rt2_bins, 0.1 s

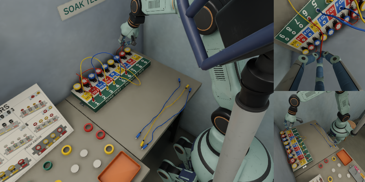R 594 -94 214, 46 7 -89, 82 37 45, 0, tips 0 -4 147, 5 5 149, -6 5 149. Base. Camera -1 489 781, 43 -49 -76, -77 -64 -3

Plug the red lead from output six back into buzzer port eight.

0 133 127 126 132 117 121 236 128 128 128 128 128 128 128 128 128 128 128 128
